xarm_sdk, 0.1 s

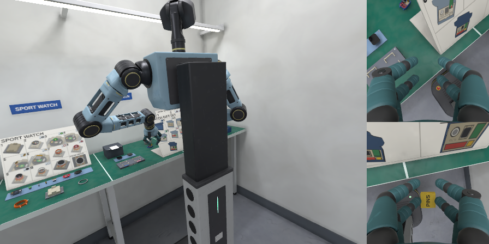R 314 -212 84, 31 -22 -92, -12 -97 19, 24, tips 19 -20 131, 19 20 131, -19 20 131, -19 -20 131. L 350 56 148, 45 -26 -85, -59 -80 -7, 32, tips 19 24 131, 19 -24 131, -19 -24 131, -19 24 131. Base. Camera -642 447 506, 82 -52 -23, -55 -83 -8
right.set_servo_cartesian([313.7, -211.9, 83.8, 168.3, -19.4, -3.2])
right.set_gripper_position(180)
right.move_thumb(18.6, -19.9, 131.1)
right.move_index(18.6, 19.9, 130.7)
right.move_middle(-18.6, 20.1, 131.2)
right.move_ring(-18.6, -19.8, 131.0)
left.set_servo_cartesian([350.0, 56.3, 148.5, -175.4, -31.3, -38.7])
left.set_gripper_position(241)
left.move_thumb(18.5, 23.9, 130.7)
left.move_index(18.6, -23.9, 130.8)
left.move_middle(-18.6, -23.8, 130.9)
left.move_ring(-18.6, 23.9, 130.7)
base.move(0.0, 0.0, 0.0)

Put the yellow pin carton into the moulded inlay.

right.set_servo_cartesian([313.8, -211.6, 83.9, 168.2, -19.4, -3.2])
right.set_gripper_position(183)
right.move_thumb(18.6, -20.1, 131.1)
right.move_index(18.6, 20.2, 130.8)
right.move_middle(-18.6, 11.1, 128.4)
right.move_ring(-18.6, -12.0, 128.6)
left.set_servo_cartesian([350.2, 56.5, 148.5, -175.4, -31.3, -38.6])
left.move_thumb(18.5, 23.4, 130.6)
left.move_index(18.6, -23.1, 130.7)
left.move_middle(-18.6, -23.0, 130.8)
left.move_ring(-18.6, 24.5, 131.1)
base.move(0.6, -6.9, -0.1)
